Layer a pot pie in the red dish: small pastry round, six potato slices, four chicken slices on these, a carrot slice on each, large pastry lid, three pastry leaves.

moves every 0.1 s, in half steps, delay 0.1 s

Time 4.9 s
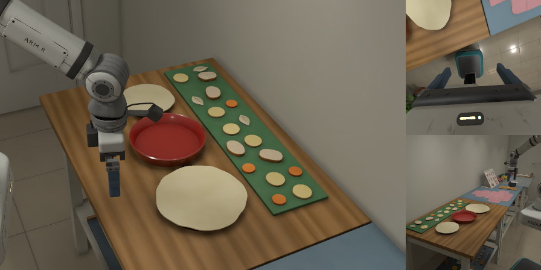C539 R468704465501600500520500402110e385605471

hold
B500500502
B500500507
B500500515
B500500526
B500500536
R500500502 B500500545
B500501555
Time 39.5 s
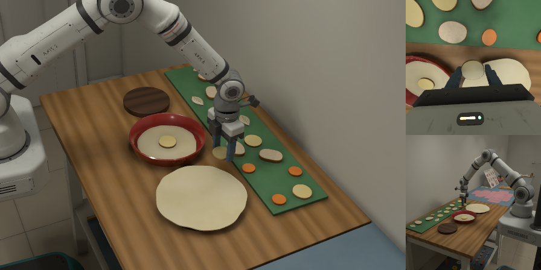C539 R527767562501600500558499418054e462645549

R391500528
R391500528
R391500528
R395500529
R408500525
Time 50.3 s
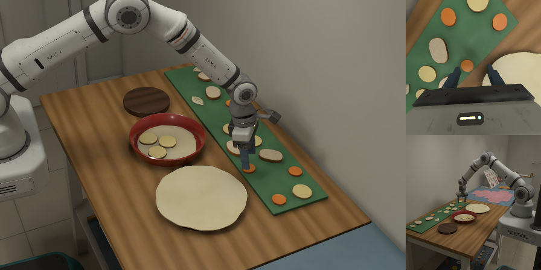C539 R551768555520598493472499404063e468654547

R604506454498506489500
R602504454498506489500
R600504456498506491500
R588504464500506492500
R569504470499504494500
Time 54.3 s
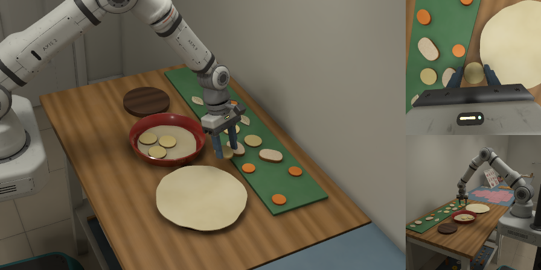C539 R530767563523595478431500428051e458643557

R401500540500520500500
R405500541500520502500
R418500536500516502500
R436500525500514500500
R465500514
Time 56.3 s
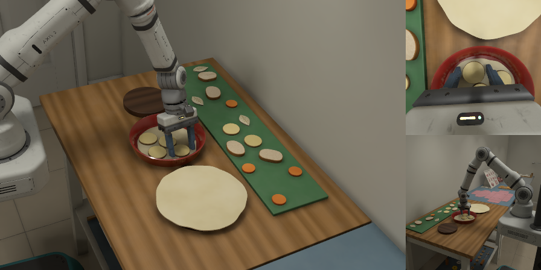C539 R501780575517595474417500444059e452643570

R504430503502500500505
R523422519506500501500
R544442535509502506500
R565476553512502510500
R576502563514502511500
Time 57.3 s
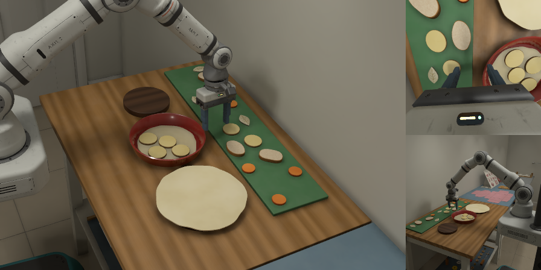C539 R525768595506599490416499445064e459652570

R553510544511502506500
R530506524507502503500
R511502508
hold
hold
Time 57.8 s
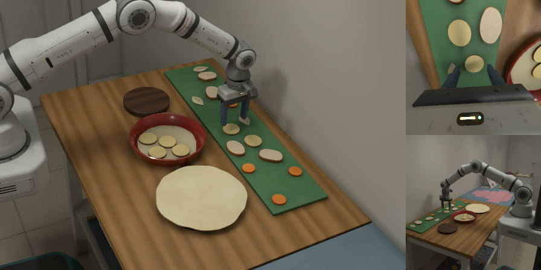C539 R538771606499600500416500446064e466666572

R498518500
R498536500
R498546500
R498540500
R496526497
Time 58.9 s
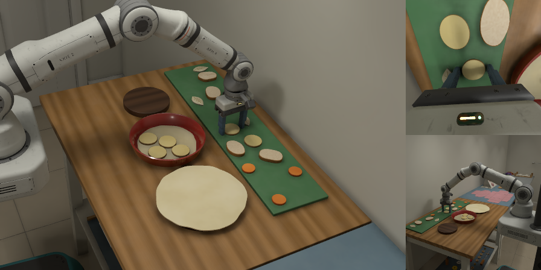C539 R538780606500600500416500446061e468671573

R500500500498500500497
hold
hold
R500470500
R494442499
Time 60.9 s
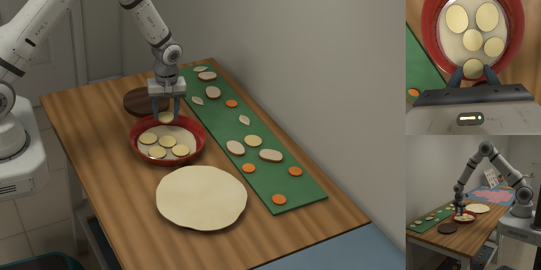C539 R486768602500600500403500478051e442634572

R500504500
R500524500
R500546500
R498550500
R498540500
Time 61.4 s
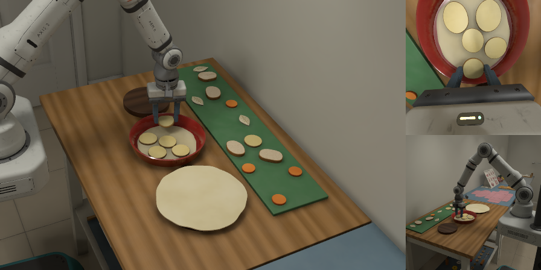C539 R486772602500600500403500478051e445638574

R498530500
R500522500500500500509
R500512500
hold
hold
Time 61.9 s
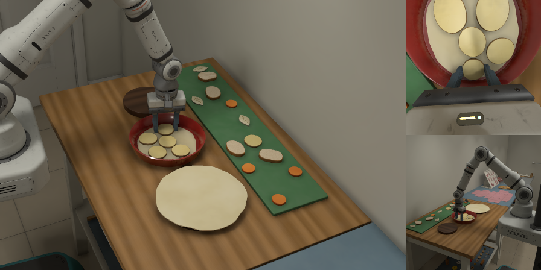C539 R486781602500600500403500478051e448643576

hold
hold
hold
hold
R502464500
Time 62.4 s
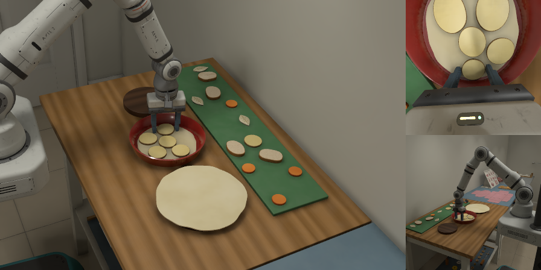C539 R486781602500600500403500478060e448643576

R506428499500498500504
R525420497500488500500
R550438493500478500500
R573470491500470500500
R583494489500464500500
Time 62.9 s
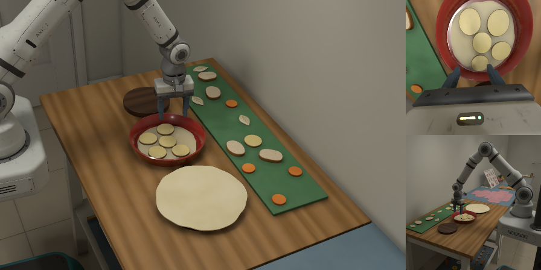C539 R494765601500600500406500467064e444635571

R585508490500462500500
R587510490500462500500
R586510488500464500500
R586508488500464500500
R586508488500462500500
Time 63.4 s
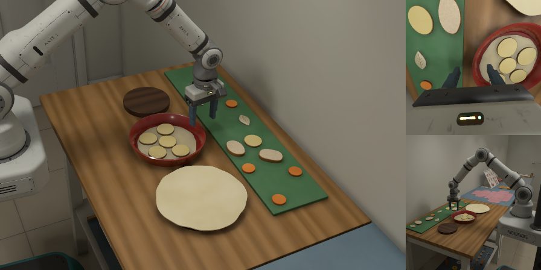C539 R517767598500600500422500437064e455645568

R587508490500462500500
R586508488500462498500
R585508490500462498500
R585508490500464500500
R583510489500464500500
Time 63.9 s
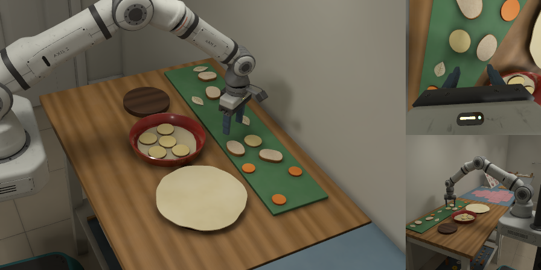C539 R537769595500600500446500416064e466660566

R575508490500468498500
R558504493500474498500
R533502496
R513502498500496500500
hold
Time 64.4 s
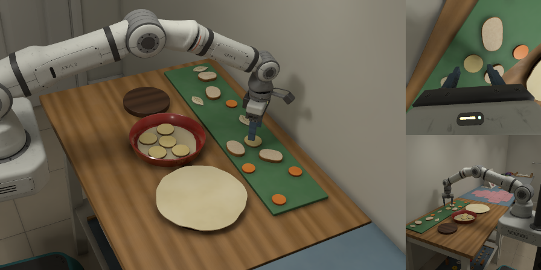C539 R554771593500600500469500405064e474677564

hold
R498518500
R498536500
R498546500
R498540500
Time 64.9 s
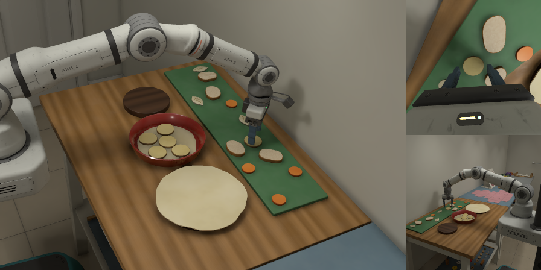C539 R555776593500600500469500405064e474680564

R498524500
hold
hold
R498500500500500500488
hold
hold
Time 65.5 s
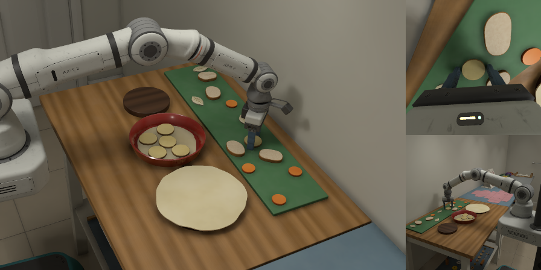C539 R555780593500600500469500405064e475683565

R500500500
hold
hold
R500468500
R494440501500496500500
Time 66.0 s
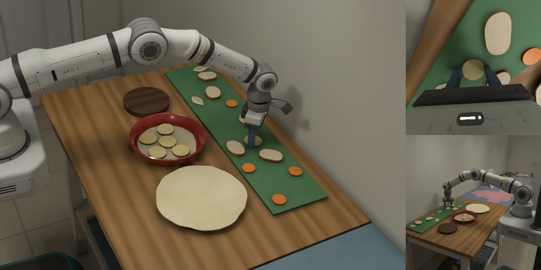C539 R554780593500600500469500405053e475683565

R467432500500486500500
R437450500500474500500
R420472501500466500500
R412490502500462500500
R410500503500462500500
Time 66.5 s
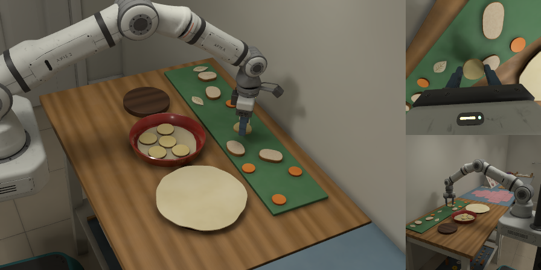C539 R543767593500600500485500401052e468663564

R410500501500462502500
R411500500500462502500
R412500502500462502500
R412500502500462500500
R412500502500462500500
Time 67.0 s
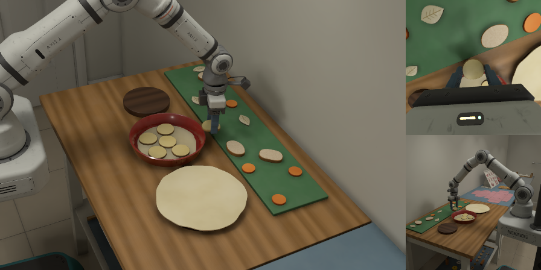C539 R520768594500600500520500402052e457647566

R422500502500468502500
R439500501500474502500
R465500500500484502500
hold
hold
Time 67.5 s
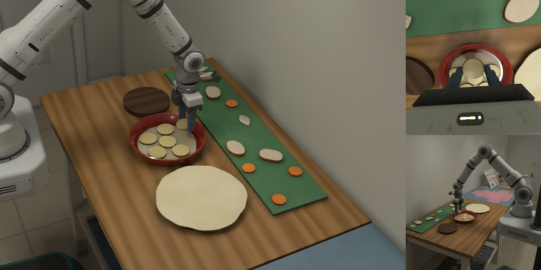C539 R502768594500600500545500411052e450639567

hold
R500524500
R500548500
R500554500
R500540500
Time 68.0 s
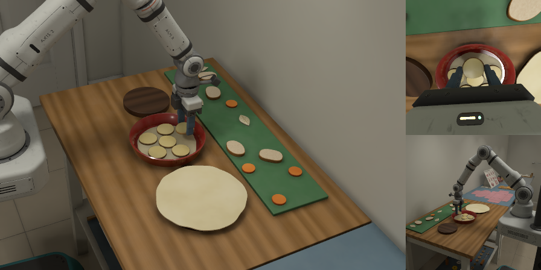C539 R502771594500600500546500411052e452642568

R500528500
R500522500500500498508
R500512500
hold
hold
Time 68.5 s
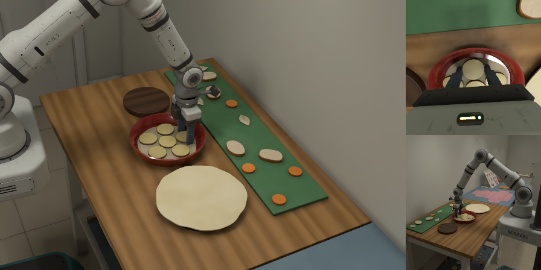C539 R502781594500600500546500411053e455646570

R500500500
hold
hold
R500466500
R504432499500502500496
R524420492500508500500
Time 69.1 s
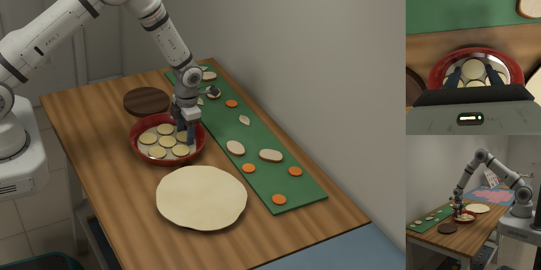C539 R502779594500600500546500411060e454645569

R547436486500514500500
R577466480500522500500
R592494475500528500500
R599510472500530498500
R599512472500530498500
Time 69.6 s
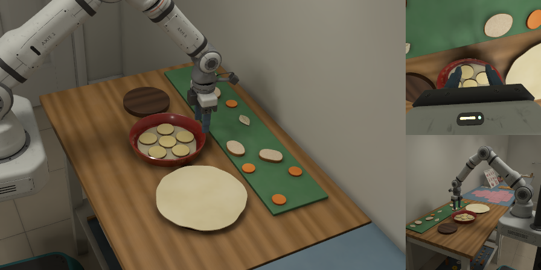C539 R517765590500600500531500405056e455643564

R597510471500530498500
R597510471498530498500
R599510472499528496500
R599510474501528496500
R599510472501530496500
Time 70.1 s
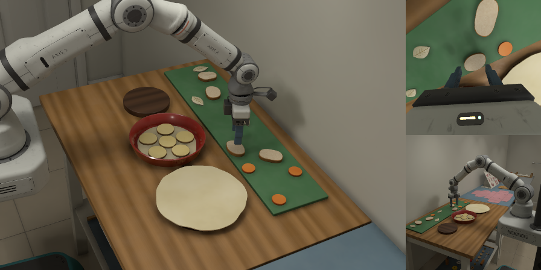C539 R540768583501600500507499400056e468659559

R595510473500530498500
R582508477500524498500
R564504484500518498500
R536500491499512496500
R513500496
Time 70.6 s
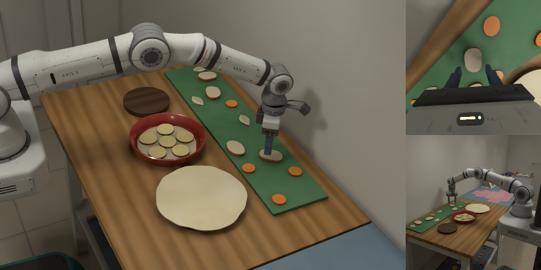C539 R564770576502600500482500402056e478684555

R502498500500500498500
hold
hold
R500516502500500502500
R498534502501502504500
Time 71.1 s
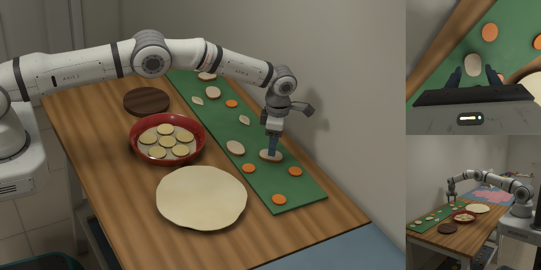C539 R567771575504600499479500402056e479686555

R498548502501502504500
R498542500501502504500
R498524500
hold
hold
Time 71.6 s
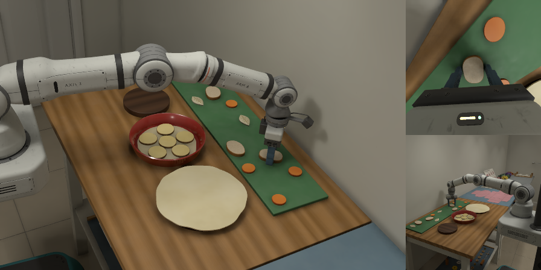C539 R567780576500600500478500403056e480696555

R500500500500500500497
hold
hold
R500500500500500500496
hold
R500500500500500500497
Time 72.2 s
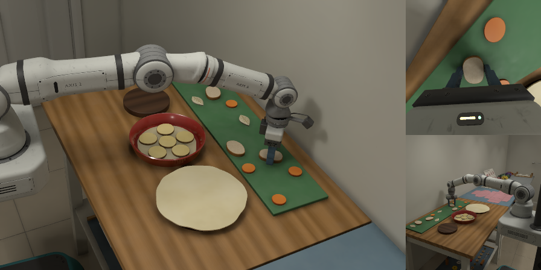C539 R567780576500600500478500403052e480697555

hold
R498500500500500500497
hold
hold
R500500500
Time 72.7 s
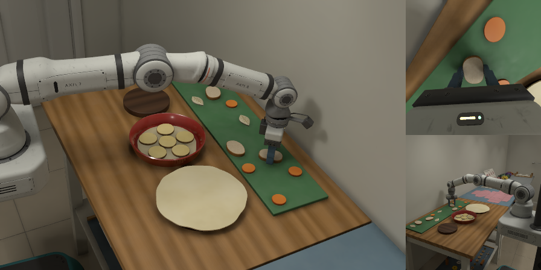C539 R567780576500600500478500403046e480696555

hold
hold
R500472500
R496444499
R472434499
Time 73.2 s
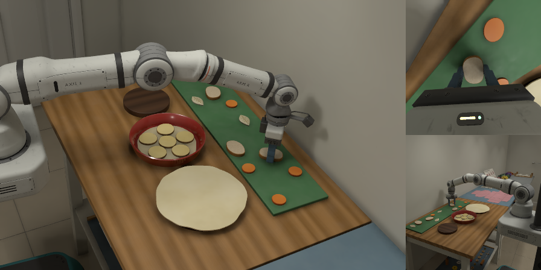C539 R567778576500600500478500403046e480695555

R443446500500500500497
R418466501500500500496
R402486500500500500509
R394498499500500502497
R393500496
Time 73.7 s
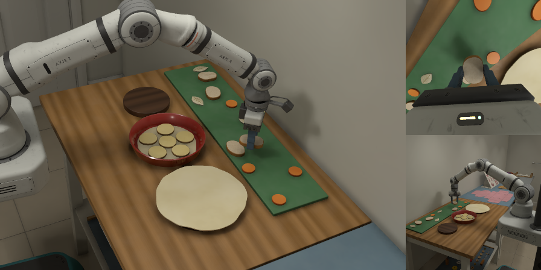C539 R548767576501600500478500403046e472665555

R394500499
R394500499
R394500499
R394500499
R394500499
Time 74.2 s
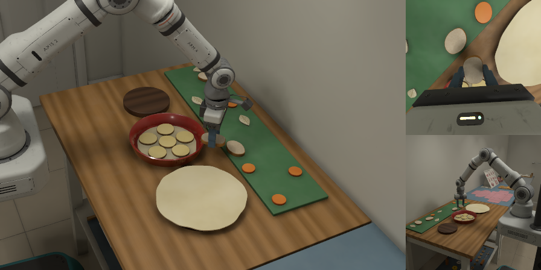C539 R520767576500600500477500403043e460645556

R394500499500500500496
R394500499500500500509
R396500499500500502497
R411500500500500502500
R427500499
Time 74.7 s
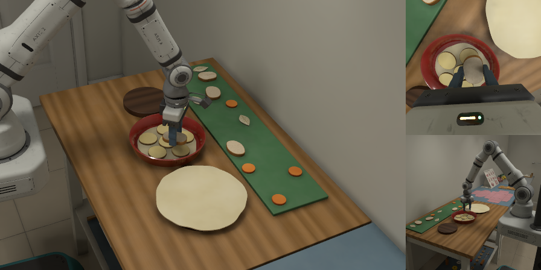C539 R493768575500600500477500403043e448632557

R455500500
hold
hold
R500500498500500500496
R500498498500500500509
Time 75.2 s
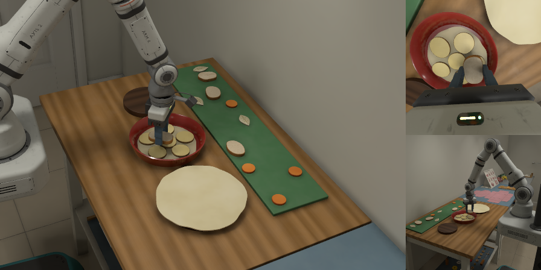C539 R485768576500600500477500403042e443629558

R500498500
hold
R500500500500500500509
hold
R500502500
R500518500
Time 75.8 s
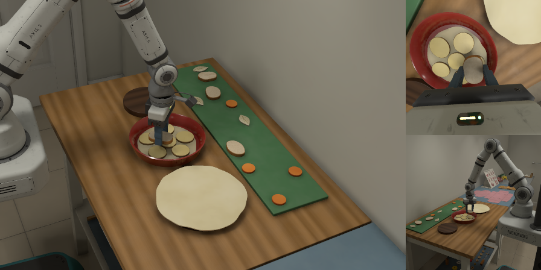C539 R485768575500600500477500403044e443629558

R500538500
R500542500
R500536500
R498526500
R500520500500500500510
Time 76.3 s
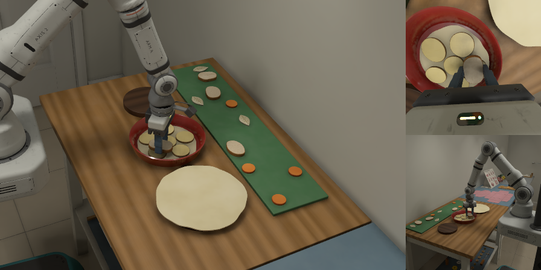C539 R485777575500600500477500403044e448634560

R500512500500500500508
R500504500
hold
hold
hold
